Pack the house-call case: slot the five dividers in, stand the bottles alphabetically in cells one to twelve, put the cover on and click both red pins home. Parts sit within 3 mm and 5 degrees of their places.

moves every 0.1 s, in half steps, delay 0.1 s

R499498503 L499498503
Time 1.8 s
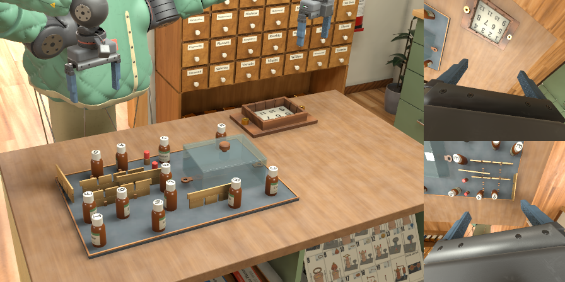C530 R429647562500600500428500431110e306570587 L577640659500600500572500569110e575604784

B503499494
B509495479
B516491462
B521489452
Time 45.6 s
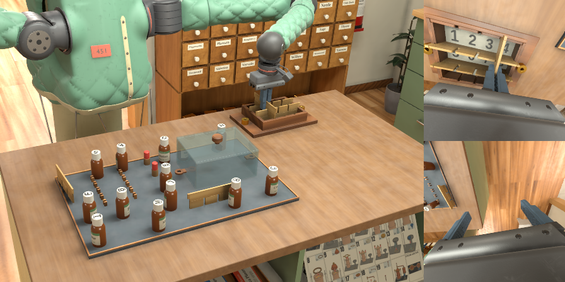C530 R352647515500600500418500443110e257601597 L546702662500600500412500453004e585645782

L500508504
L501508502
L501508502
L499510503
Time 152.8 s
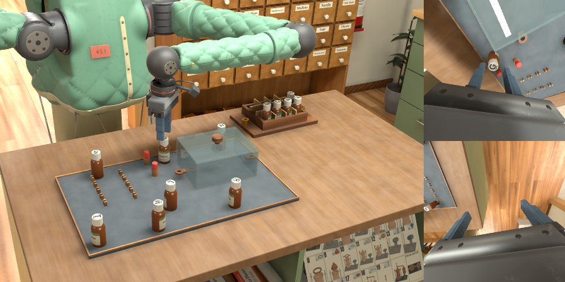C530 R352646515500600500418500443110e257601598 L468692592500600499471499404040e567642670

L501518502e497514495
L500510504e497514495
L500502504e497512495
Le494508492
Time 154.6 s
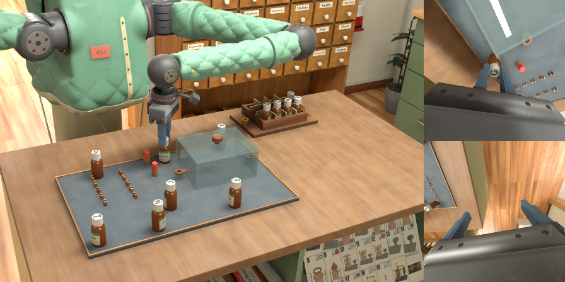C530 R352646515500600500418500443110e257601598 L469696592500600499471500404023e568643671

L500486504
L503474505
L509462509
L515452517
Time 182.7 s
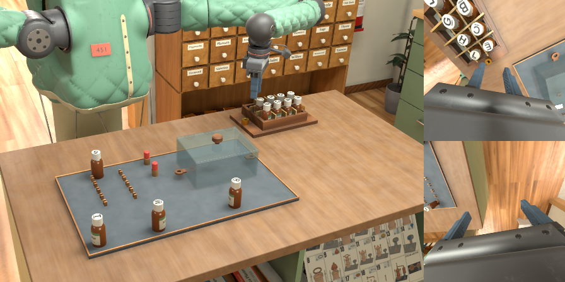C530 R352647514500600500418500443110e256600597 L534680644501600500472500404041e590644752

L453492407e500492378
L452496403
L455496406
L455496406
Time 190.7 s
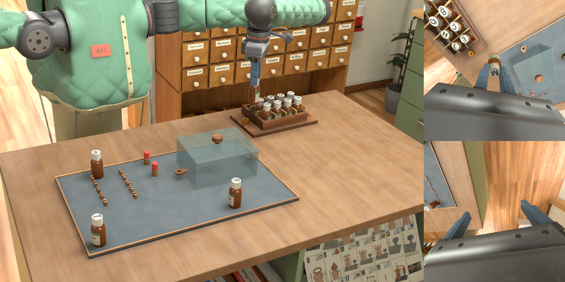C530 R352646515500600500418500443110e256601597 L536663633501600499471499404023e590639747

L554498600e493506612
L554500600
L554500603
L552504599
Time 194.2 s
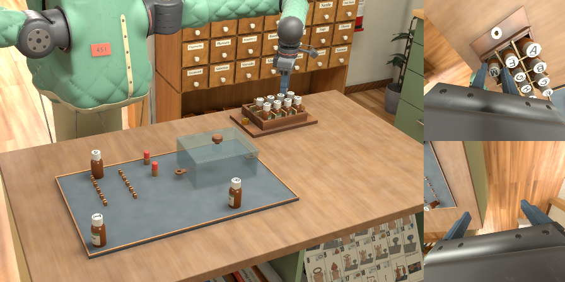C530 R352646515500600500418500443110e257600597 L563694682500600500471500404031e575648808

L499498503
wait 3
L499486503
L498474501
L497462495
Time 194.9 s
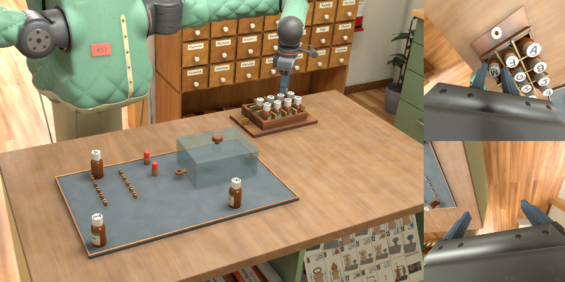C530 R353646515500600500418500443110e257600597 L563693682500600500471500404031e575648808

L495456485500500500509
Re510492493 L490462469e521492455
L486470458
L481462447
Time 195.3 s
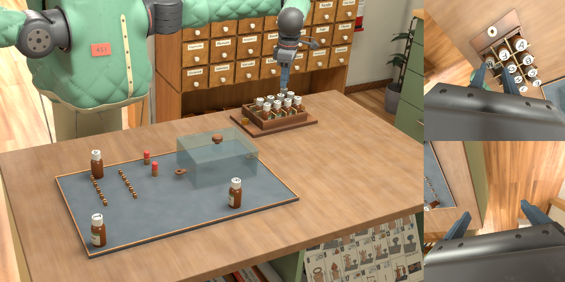C530 R352646515500600500418500443110e257600597 L562685677501600500471500404040e579647800

L479456441
L475462423
L470474408
L465488399
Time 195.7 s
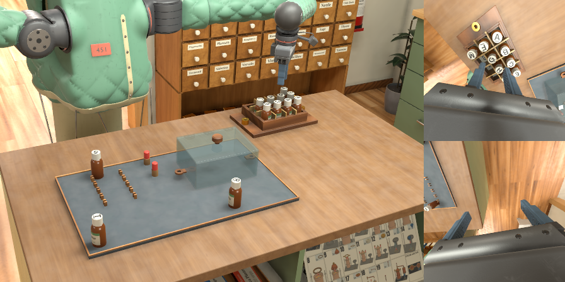C530 R352646515500600500418500443110e257600597 L557677662500600500471500404040e586646780

L466494396e525492371
L467496398
L466496396
L466498401
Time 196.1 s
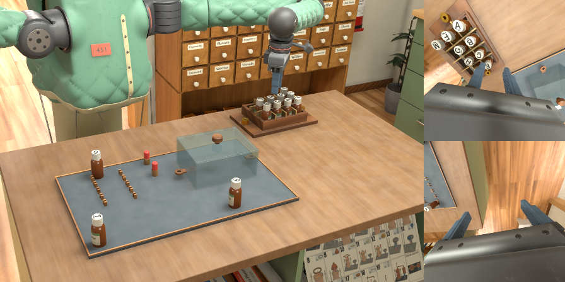C530 R352647514500600500418500443110e256601597 L550676639501600500471500404040e590644754

L467498398
L468498396e494496376
L467498398e490490385
L467496398
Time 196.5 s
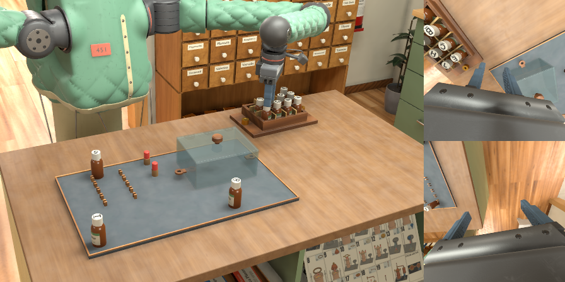C530 R352647514500600500418500443110e256601597 L542676616500600500471500404040e589643728

L467496398
L466496396
L467500398
L468500400
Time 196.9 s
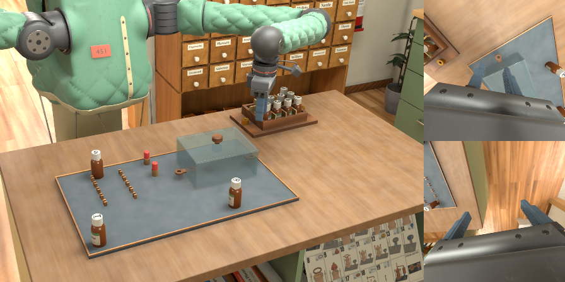C530 R352647514500600500418500443110e256601597 L536676596500600500471500404040e586642710

L468500400e462494396
L467504398
L467506398
L467514398
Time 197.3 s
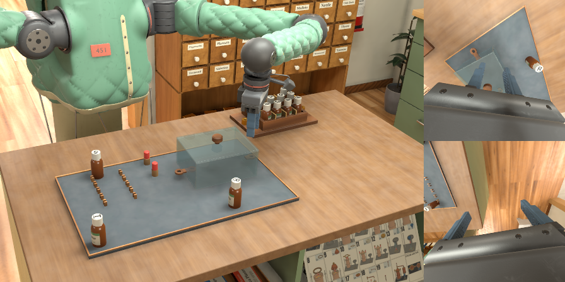C530 R352646515500600500418500443110e256601597 L528677571500600500471500404040e575641683

L472516405
L476520423e451510419
L481524436e456508435
L484520448
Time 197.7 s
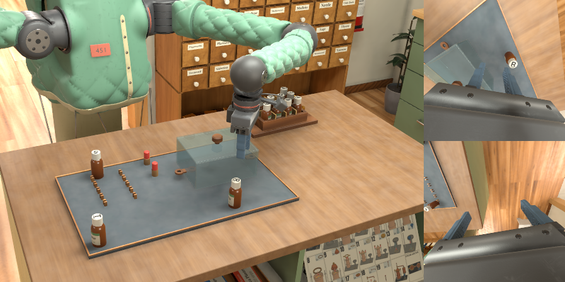C530 R352647514500600500418500443110e256601597 L521682551500600500471501404040e565642667

L487518453
L490514465
L492522479
L498516492
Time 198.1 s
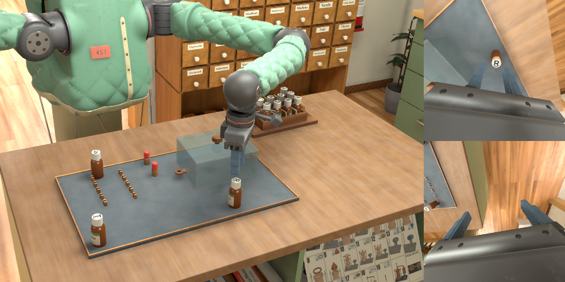C530 R352647514500600500418500443110e256601598 L518687541501600500471500404040e560645660

L500508500
hold
hold
hold
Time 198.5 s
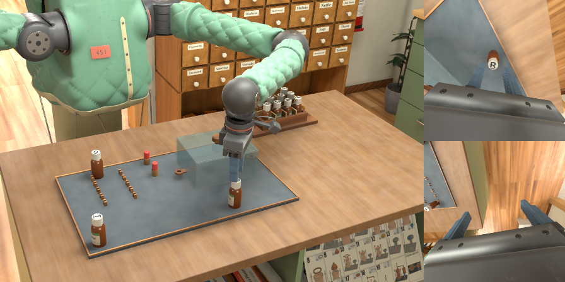C530 R352646515500600500418500443110e256601598 L518689541501600500471500404040e560645660

hold
hold
L502496504
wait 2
L500496504
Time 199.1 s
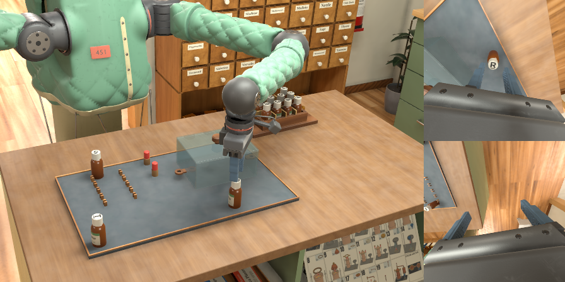C530 R352647514500600500418500443110e256601598 L518688541501600500471500404040e560645660

hold
L502498504
L502508504
L500518504
L500526504
L502526504
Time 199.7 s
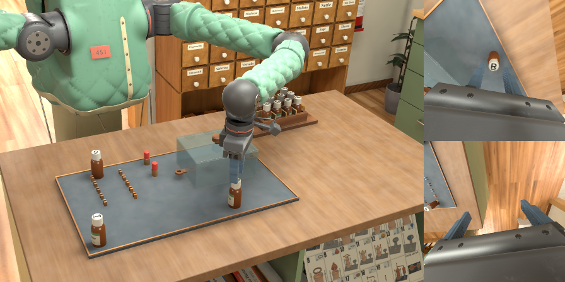C530 R352647515500600500418500443110e256601598 L518691541501600500471500404040e561648661

L502520504
L499510503
L499502503
hold
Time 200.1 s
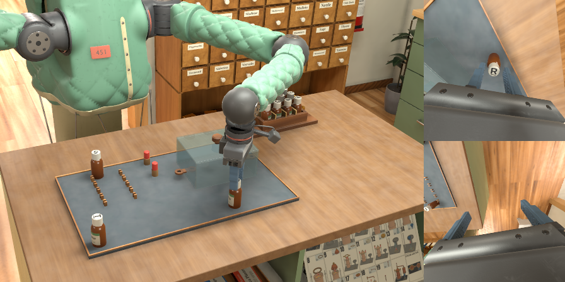C530 R352647514500600500418500443110e256601598 L518696541501600500471500404040e561650661

L502498504500500500460
hold
hold
hold
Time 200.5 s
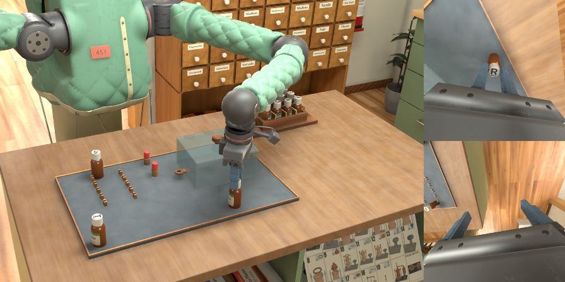C530 R352647515500600500418500443110e256601598 L519696541501600500471500404023e561650661

L499496503
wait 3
L502484504
L503472505
L503458512
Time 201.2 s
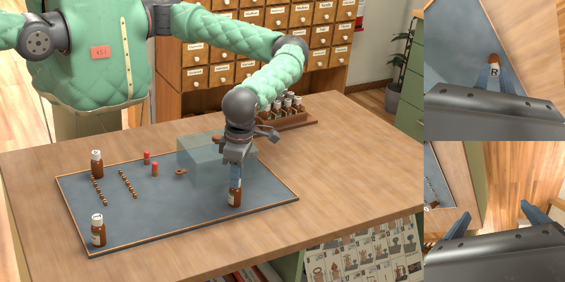C530 R352647514500600500418500443110e256601598 L519693541501600500471500404023e561648661

L502450519e500480500
Re511492490 L507444528e505476506
L508440536e509476514
L512436548e514482520
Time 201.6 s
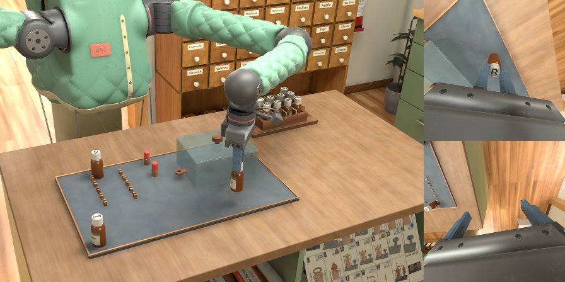C530 R352647515500600500418500443110e256602597 L520683547501600500471500404023e564643665

L516422557e519470531
L518430571e525472543
L521440581
L523444591
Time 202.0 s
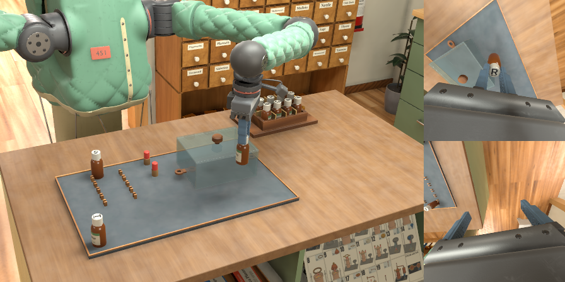C530 R352647515500600500418500443110e256602598 L524668561501600499471500404023e571637676

L525458599
L528470604
L528478606e537498582
L527484607
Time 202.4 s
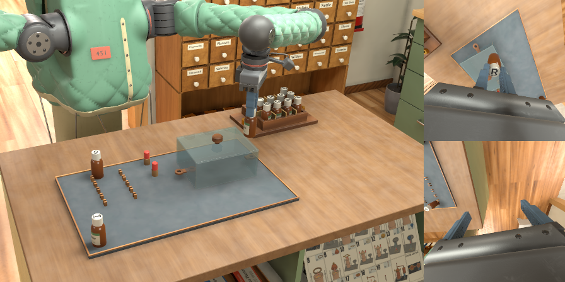C530 R352647515500600500418500443110e256602597 L529662582501600499471499404023e580635695

L527488607
L528494611
L530496610
L528496606e522508592
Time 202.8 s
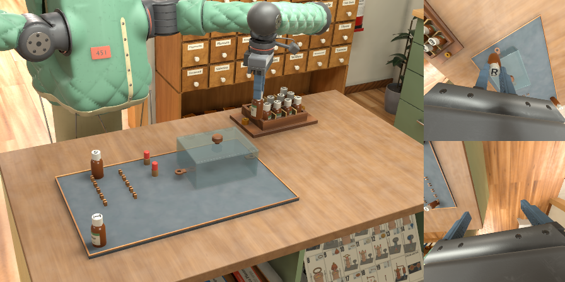C530 R352647515500600500418500443110e256602597 L535660605501600499471499404023e586637716

L528498606e518504598
L527498609
L527500609
L528498606
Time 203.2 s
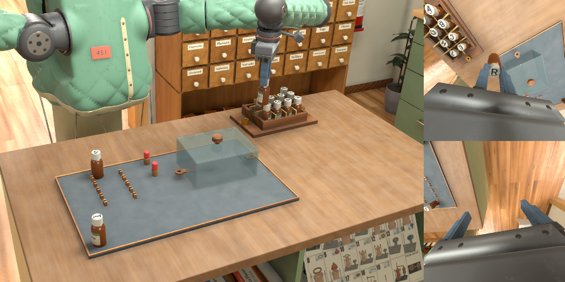C530 R352646515500600500418500443110e256602597 L541660627501600499471500404023e590638739

L529498608
L528498606
L528500606e491510606
L528504604e485508609
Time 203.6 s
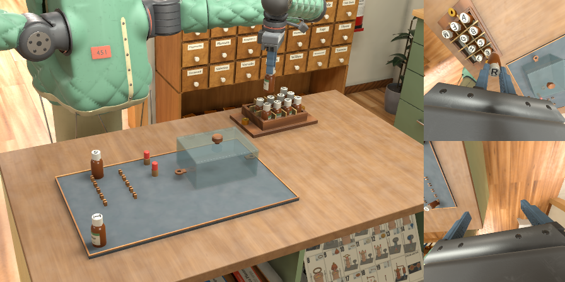C530 R352647515500600500418500443110e256602597 L547661650501600499471500404023e589641764

L526512601e481512609
L522528587
L519538568
L517540558
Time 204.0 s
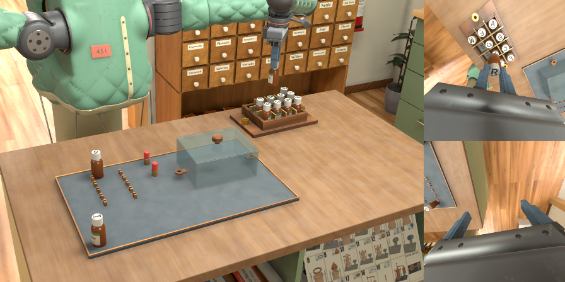C530 R352646515500600500418500443110e257601597 L552667669501600500471500404023e584644786

L513534551
L508536540
L506540526
L503540512
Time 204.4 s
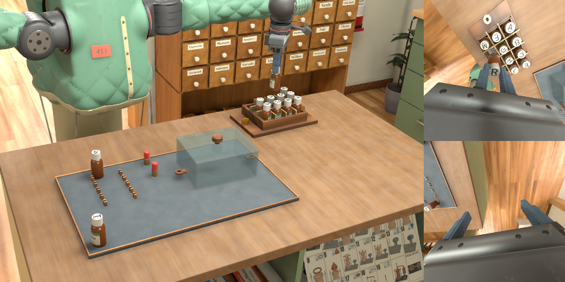C530 R352646515500600500418500443110e257601597 L554675677501600500471500404023e580647798

L500534504
L500520500
L498508501
L499500503
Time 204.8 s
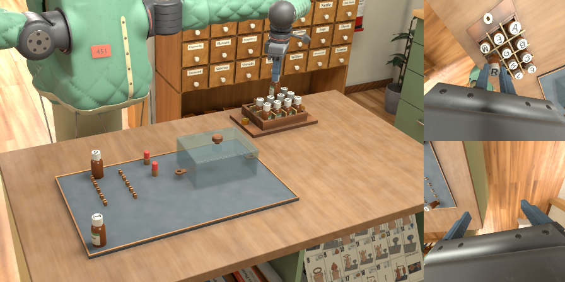C530 R353647515500600500418500443110e257601597 L554681677500600500471500404023e579648799

hold
hold
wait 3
L498498501
hold
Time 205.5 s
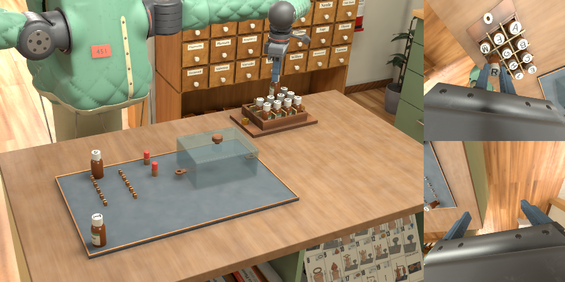C530 R352646515500600500418500443110e257601597 L554681677501600500471500404023e579648799

hold
hold
L500504504
L500514504
L500526504
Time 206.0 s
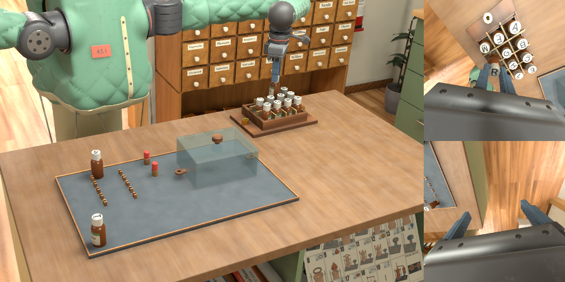C530 R352647515500600500418500443110e257601597 L554682677501600500471500404023e579648799

L501538502
L501544502
L499544503
L499534503
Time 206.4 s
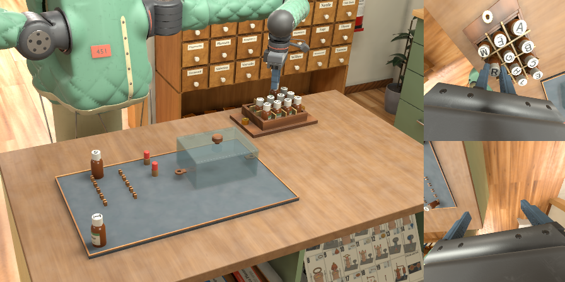C530 R352646515500600500418500443110e257601597 L555690677500600500471500404023e579650801

L499520503499500498510
L498506501500500500508
hold
hold
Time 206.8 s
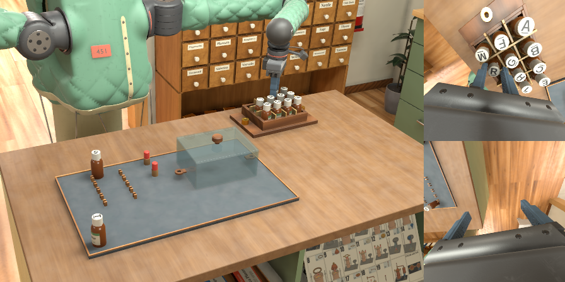C530 R352646515500600500418500443110e257601597 L554695678501600500471500404033e578650801

hold
hold
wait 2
L499488503
L499474503
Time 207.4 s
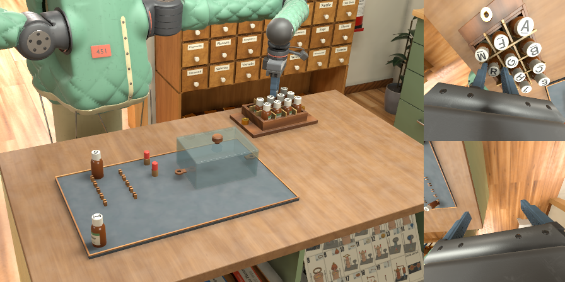C530 R352646515500600500418500443110e257601597 L554694677501600500471500404031e579650801

L495462498
L488458493498500501509
L476462483
Re508494494 L465468473e521490446
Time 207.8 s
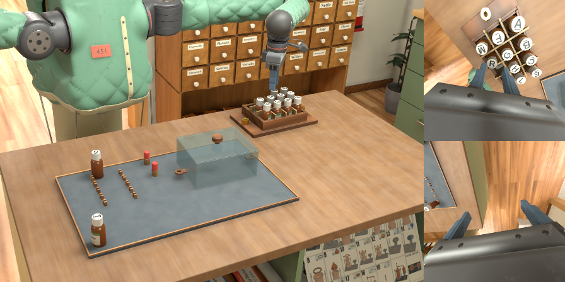C530 R352646515500600500418500443110e257601597 L552687676500600499472499404040e579649799

L457464465e524486433
L451454462
L439460451
L428474441500500500500
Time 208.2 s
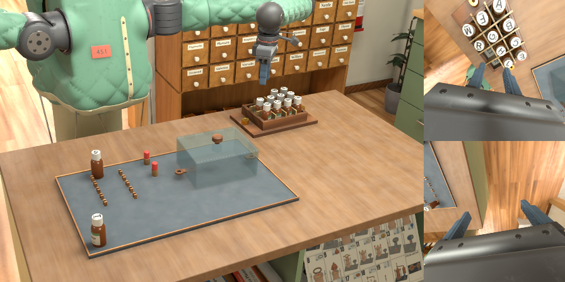C530 R352647514500600500418500443110e257602597 L543679668500600499471499404040e584647787

L417488433
L417496433e520492371
L414498432e515490369
L417496433e507486370
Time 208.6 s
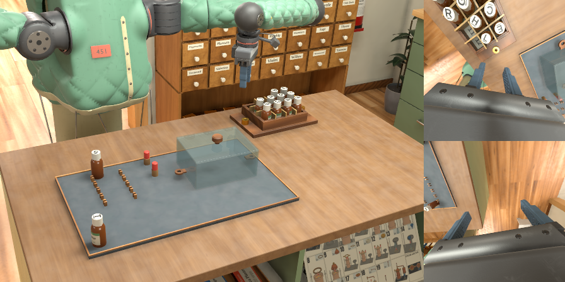C530 R352647514500600500418500443110e257601597 L523676651501600500471500404040e590644755

Re509490496 L418498435
L418496435
L418496435
L414500432
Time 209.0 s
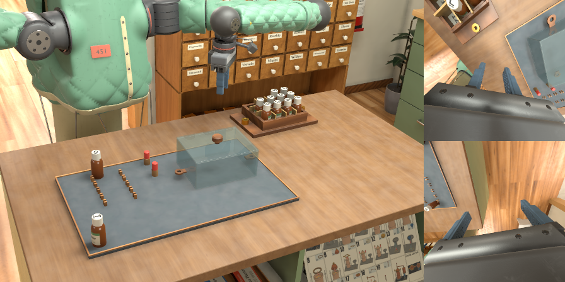C530 R352647515500600500418500443110e257601597 L505676636501600500471500404040e589641727

L416498431
L417498433
L420498434
L418498435e458492385
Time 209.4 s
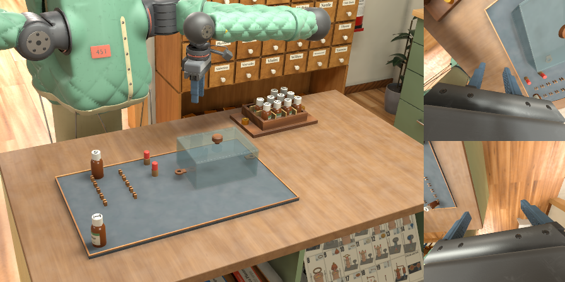C530 R352647514500600500418500443110e257601597 L487676621501600500471500404040e582640700

L417498433
L417496433
L418496435
L414498432e437496395
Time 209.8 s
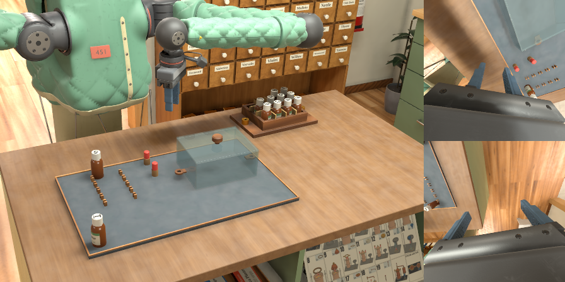C530 R352647514500600500418500443110e257601597 L468676606501600500471500404040e571637676

L417500433e433494401
L417502433e431496407
L418502435
L418506435
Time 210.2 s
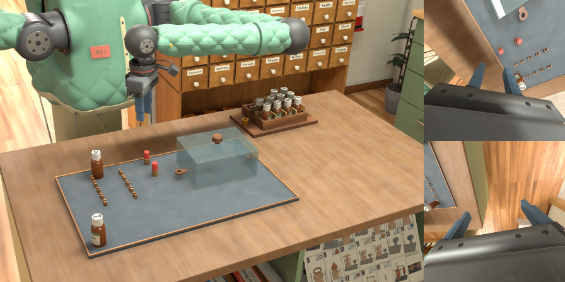C530 R352647514500600500418500443110e257601597 L450677590501600500471500404040e556635656

L421512436
L424518439
L436522449e434510441
L449522458
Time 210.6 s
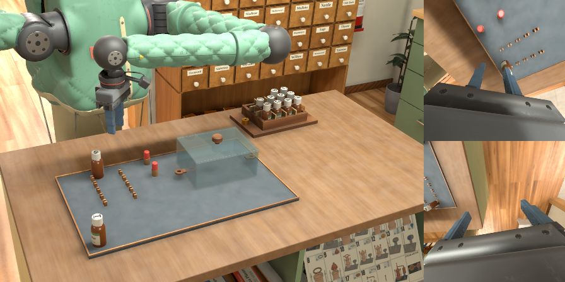C530 R352647514500600500418500443110e257601597 L433682577501600500471500404040e541637642

L458518467
L462518472
L472518478
L482520486
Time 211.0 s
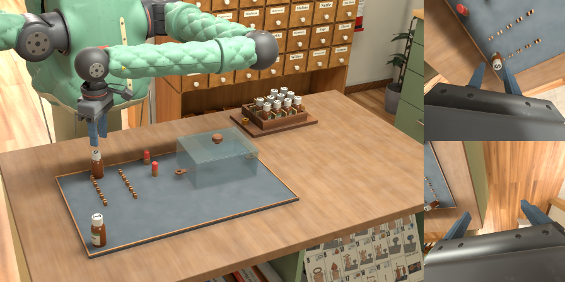C530 R352646515500600500418500443110e257601598 L426686570501600500471500404040e534638636

L494514496
L498506501
hold
hold
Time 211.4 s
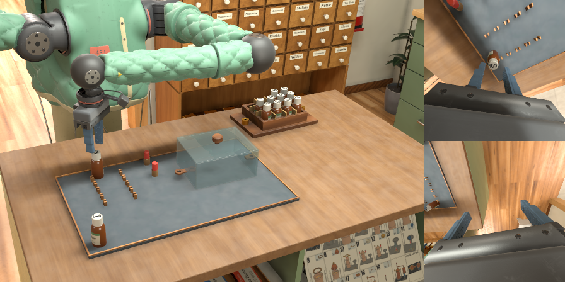C530 R352646515500600500418500443110e257601598 L424689569500600500471500404040e532641634

hold
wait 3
L502496504
hold
hold
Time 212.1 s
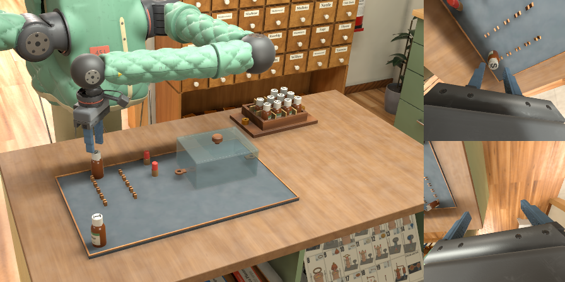C530 R352647515500600500418500443110e257601598 L424689569500600499471500404040e532641634

hold
L500508504
L501518506
L503526505
L503526505
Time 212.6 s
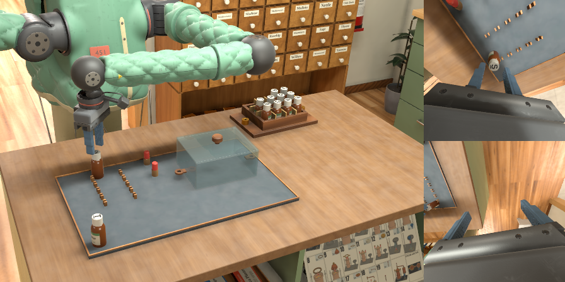C530 R352647515500600500418500443110e257601597 L424692569500600500471500404040e532643635

L502520504
L501510502
L499502503
hold
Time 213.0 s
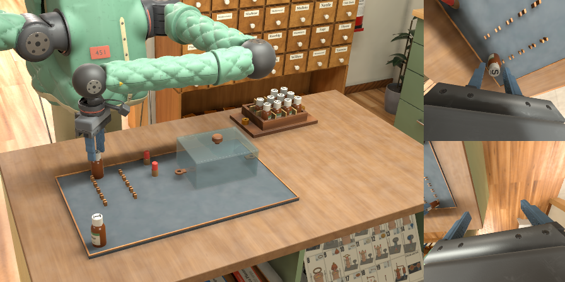C530 R352647514500600500418500443110e257601598 L425696569500600500471500404040e533645635

L502498504500500500460
hold
hold
L499496503
